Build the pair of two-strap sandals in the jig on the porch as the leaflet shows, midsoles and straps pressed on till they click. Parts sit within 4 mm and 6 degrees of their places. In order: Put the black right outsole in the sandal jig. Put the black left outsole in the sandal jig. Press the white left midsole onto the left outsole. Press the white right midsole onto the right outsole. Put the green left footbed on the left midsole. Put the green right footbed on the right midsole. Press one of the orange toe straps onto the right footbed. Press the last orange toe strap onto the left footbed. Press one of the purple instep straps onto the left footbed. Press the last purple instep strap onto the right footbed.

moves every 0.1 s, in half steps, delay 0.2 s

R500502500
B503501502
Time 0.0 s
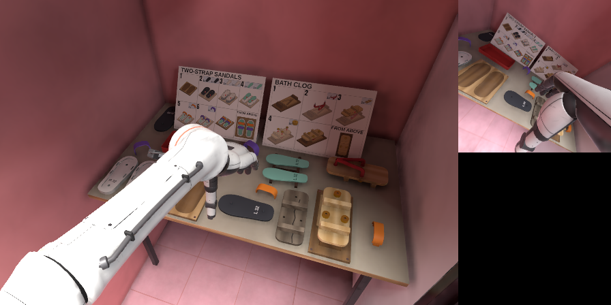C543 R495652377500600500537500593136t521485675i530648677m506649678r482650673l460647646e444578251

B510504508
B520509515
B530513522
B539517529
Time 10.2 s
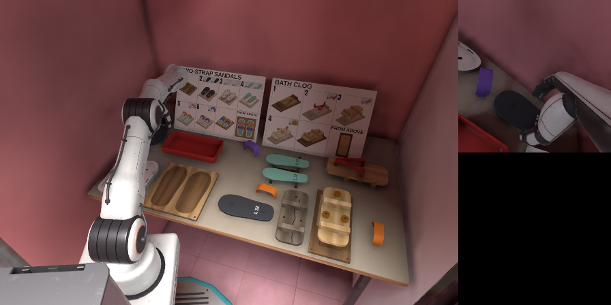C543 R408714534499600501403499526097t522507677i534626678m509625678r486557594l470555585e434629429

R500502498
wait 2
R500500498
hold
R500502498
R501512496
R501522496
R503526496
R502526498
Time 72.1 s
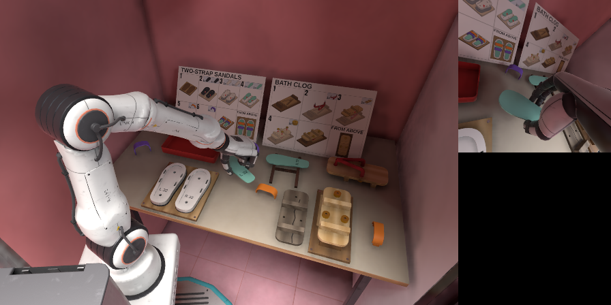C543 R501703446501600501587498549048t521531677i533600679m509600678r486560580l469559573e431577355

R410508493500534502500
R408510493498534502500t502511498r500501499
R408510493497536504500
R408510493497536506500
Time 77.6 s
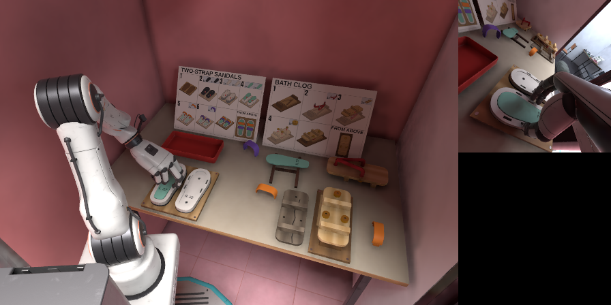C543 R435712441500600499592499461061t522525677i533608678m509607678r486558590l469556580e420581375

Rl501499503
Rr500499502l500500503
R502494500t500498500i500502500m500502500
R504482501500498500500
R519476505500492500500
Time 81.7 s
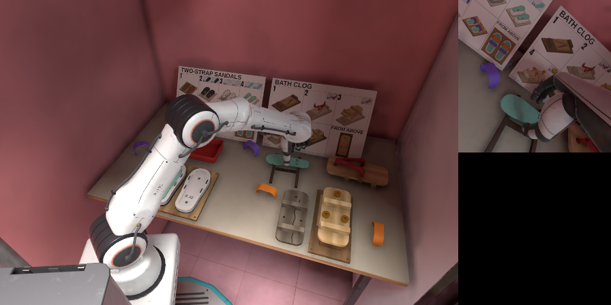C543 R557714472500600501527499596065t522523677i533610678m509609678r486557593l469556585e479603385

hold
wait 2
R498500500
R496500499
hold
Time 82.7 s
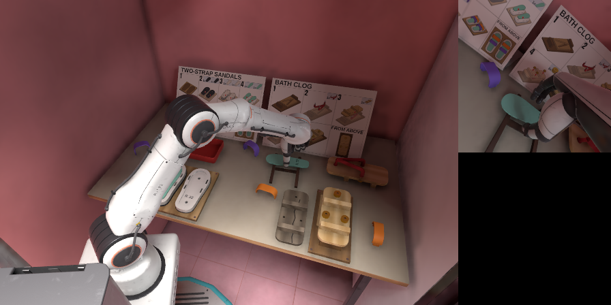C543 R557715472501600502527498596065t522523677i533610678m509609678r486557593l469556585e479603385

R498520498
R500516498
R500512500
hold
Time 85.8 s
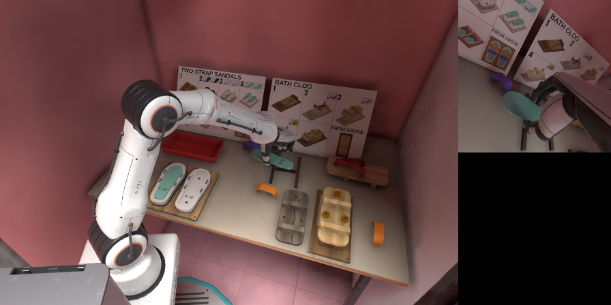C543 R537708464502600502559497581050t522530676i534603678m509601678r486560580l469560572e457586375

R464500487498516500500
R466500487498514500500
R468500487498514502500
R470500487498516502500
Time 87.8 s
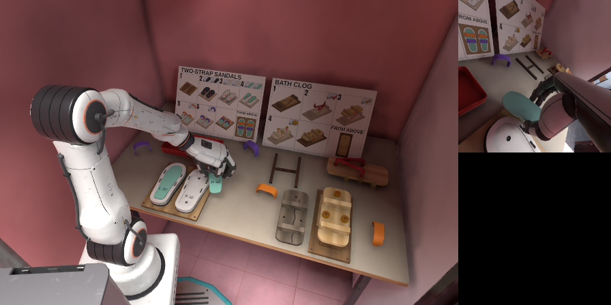C543 R479706441503600502600497494050t522530676i534603678m509601678r486560580l469560572e429577359

R437512477497530506500
R452518481497522506500
R470522487497514506500
R483520493497508504500
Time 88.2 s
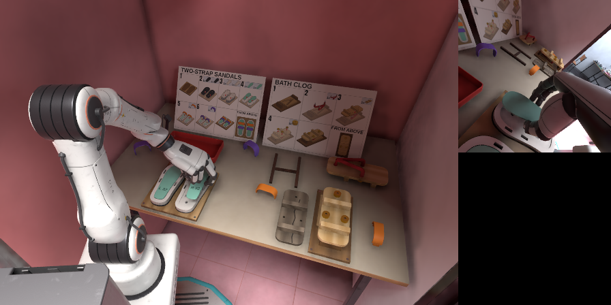C543 R464708436504600502595497470050t522530676i534603678m509601678r486560580l469560572e427578362

R492512497
hold
hold
R500502500
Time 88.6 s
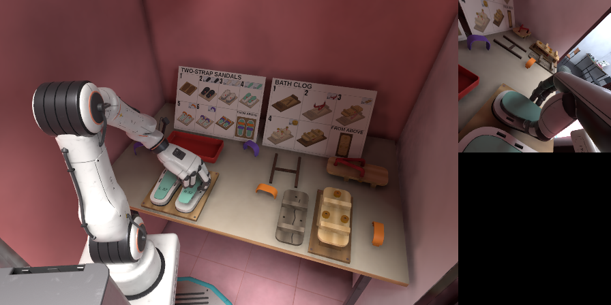C543 R461711434503600501594498465050t522530676i534603678m509601678r486560580l469560572e427578364

R500504500
R500510498502498500500
R500512498
R500510498502500500500
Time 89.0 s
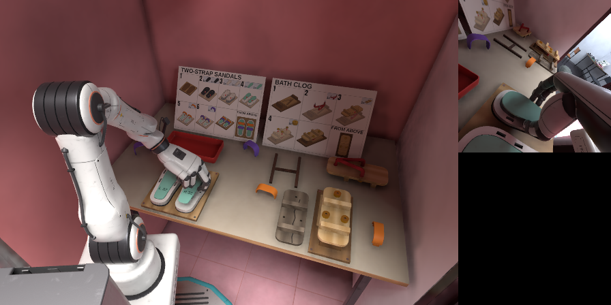C543 R461711434502600501594498465050t522530676i534603678m509601678r486560580l469560572e427578364

hold
hold
R500502500
hold
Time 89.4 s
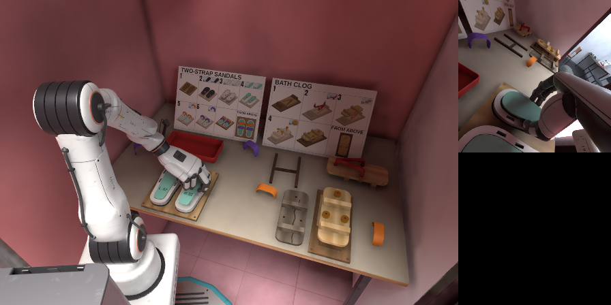C543 R461712434502600502594499466050t521530677i534603678m509601678r486560580l469560572e427578365

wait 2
Rt500508499i499495499m500497499r500501500
Rt500503500i500498500m500499500
Rt500499500i500501500m500501500r500499500
Rt500499500i500502500r500499500
Rt500498500i500502500m500502500
Rt500498500i500503500m500503500
Rt500495500i500505500m500507500r500500502l500499502
Rt500496500i500504500r500497504
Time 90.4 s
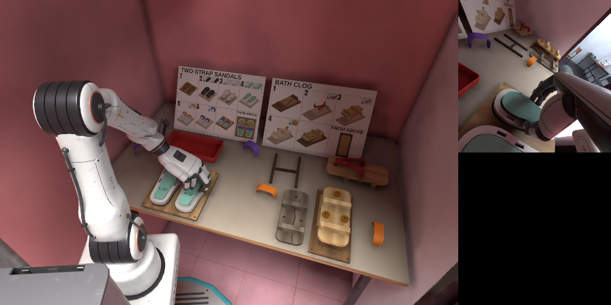C543 R461712434502600502594499466055t521527677i534605678m509603678r486560580l469560572e427578365

Rt500498500r500498508l501497507
Rm500501500l502496506
Rr500500505l501498507
Rr500500503l500499506
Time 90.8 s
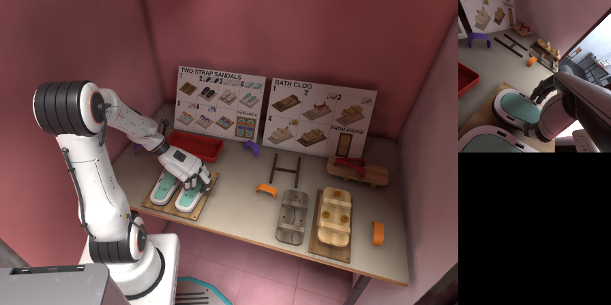C543 R461712434502600502594499466064t521524677i534609678m509609678r486557587l470556578e427578365

Rr500500503l500501504
Rr499500503l500500503
Rr499500503l501500501
R500500500t500497500i500502500m500502500r500500503
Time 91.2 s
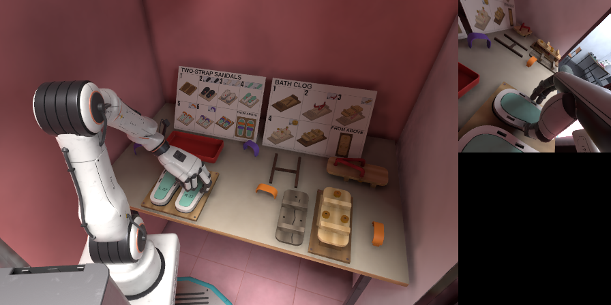C543 R461712434502600502594499466064t521524677i534609678m509609678r486557591l469556584e427578365

R502490500t500492500i500508500m500508500r500500502
R508480499t500488500i500512500m500512500
R529476498500502500500
R553480498
R577486497500504500500
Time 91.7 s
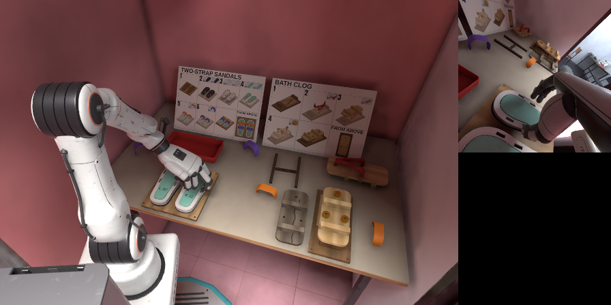C543 R462709434502600502594499466082t521515677i534618678m509618678r486557594l470556585e428577362

R589490497500504500500
R598492496498504500500
R598494496498504498500
R598494496501504496500
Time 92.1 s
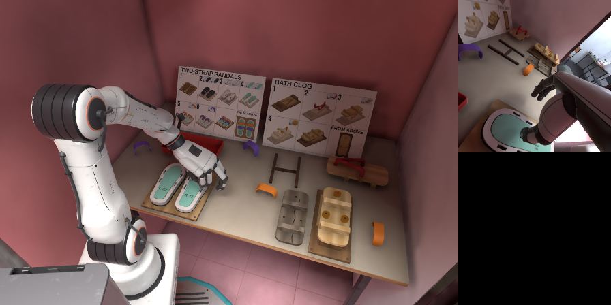C543 R480706433500600502593501463088t521512677i534621678m509621678r486557594l470556585e431578361

R596496496501506496500
R598498496498506498500
R598500496498504498500
R598500496501504496500
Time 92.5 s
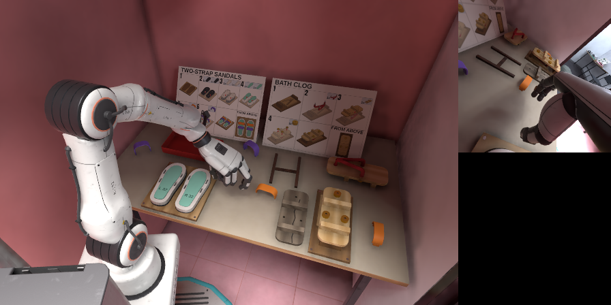C543 R499704432500600501592501461088t521512677i534621678m509621678r486557594l470556585e434578364

R596500496501504496500
R583504498499504496500
R569510498499504496500
R545518499
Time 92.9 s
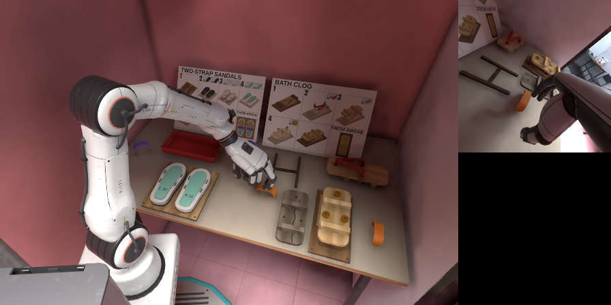C543 R520704431499600501591501458088t521512677i534621678m509621678r486557594l470556585e442580370

R522520499
R508514501
hold
hold
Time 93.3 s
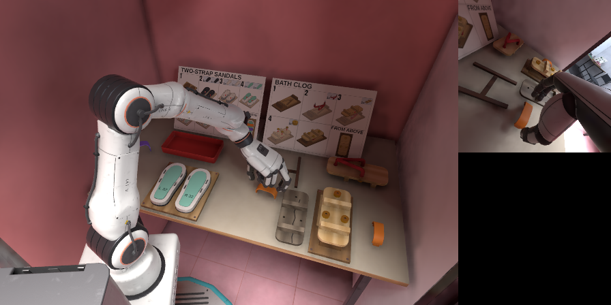C543 R531707431500600500590500456088t521512677i534621678m509621678r486557594l470556585e448583375

hold
R500518500
R500536500
R498544498
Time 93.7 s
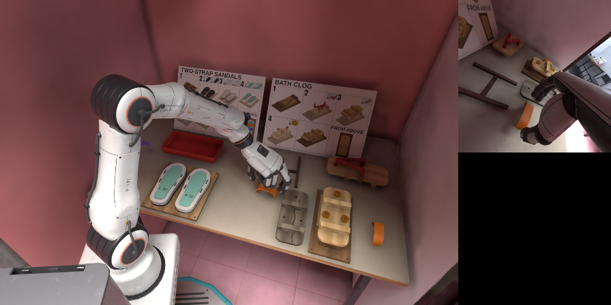C543 R531708431501600500590499456088t521512677i534621678m509621678r486557594l470556585e448583376

R498538498
R500530500
R500522500
R498512500
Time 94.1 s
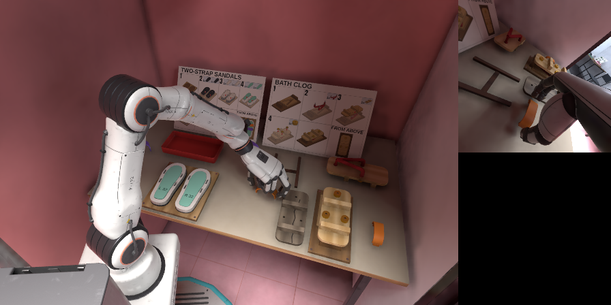C543 R531715431501600500590499456088t521512677i534621678m509621678r486557594l470556585e450585379

R498504498
hold
hold
Rt500505500i500498500m500497500
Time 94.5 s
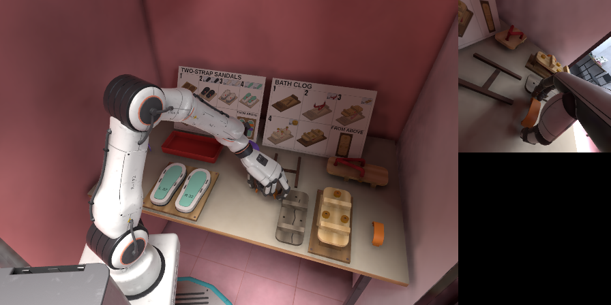C543 R531718431501600500590499456088t521512677i534621678m509621678r486557594l470556585e451586380

Rt500510500i500492500m500492500
Rt500514500i500489500m500488500
Rt500511500i500488500m500488500
Rt501505499i499498499m500497499
Rt502522497i499492499m500492498r500501497l500500497
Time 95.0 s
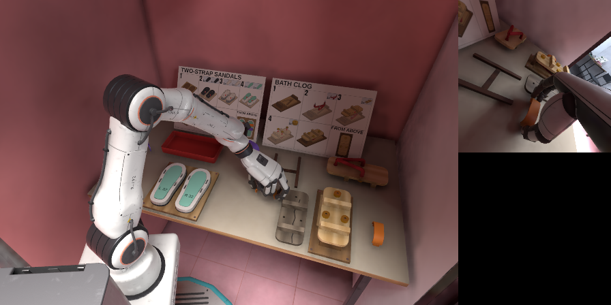C543 R531718431501600500590499456075t521519677i534615678m509615678r486557594l470556585e451586380

Rt503539492i498485497m499485495r500500496l501500496
Rt503543490i498480497m499481495r500500496
R500502500t503544490i498477497m499478495r500500496l501501496
Rm500478495r500500496
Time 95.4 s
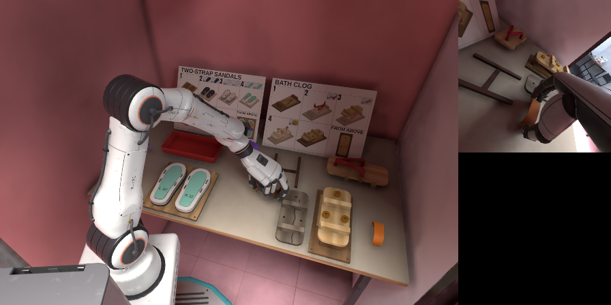C543 R531718431501600500590499456071t521521676i534614678m509614678r486557590l470556581e451586380

Rr500501496l501501497
Rr500501496l500501497
hold
R498502500r500501496l500501497
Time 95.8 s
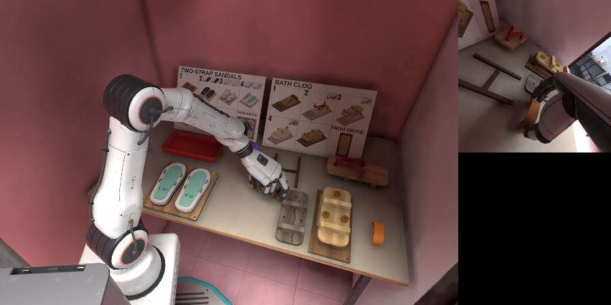C543 R531718431501600500590499456070t521521677i534613678m509613678r486557586l470557578e451586380

R498494500
R496486501r499501497l500501497
R479478505
R458474508500498500500r499502498l500501498
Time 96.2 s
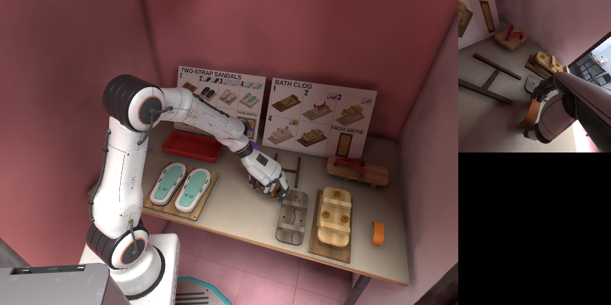C543 R531717431501600500590499456070t521521677i534613678m509613678r486558582l470558574e451586379

R436474511500496500500
R417478516500494502500
R404482518500494502500
R406486519500494502500
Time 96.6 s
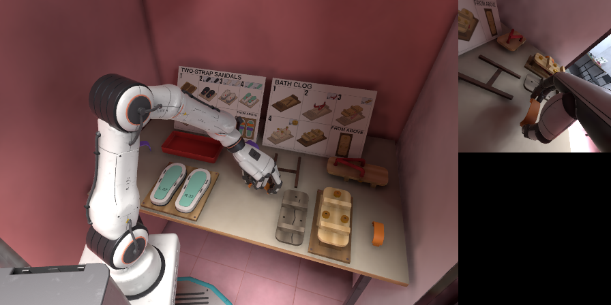C543 R522712433501600500591499458070t521521677i534613678m509613678r486560580l469559572e445583376

R404486518500494502500
R406486519500494502500
R406490519499494504500
R404490520499494504500
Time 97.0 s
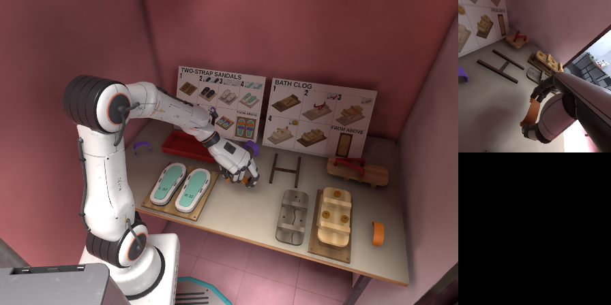C543 R499707437502600500593498462070t521521677i534613678m509613678r485560580l469559572e435579369

R404492520499494504500
R406492519499494504500
R415498518499494504500
R431504514499494504500
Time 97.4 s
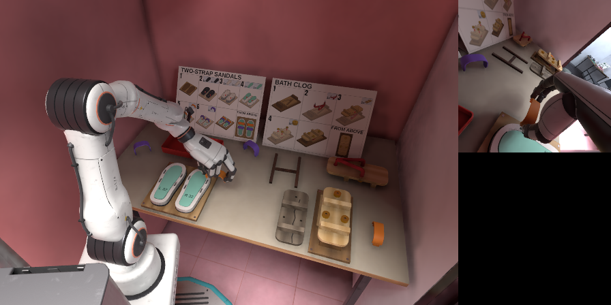C543 R478704442502600500594498466070t521521677i534613678m509613678r485560580l469559572e430579367

R456514510
R477518505
R492514501
R498506500
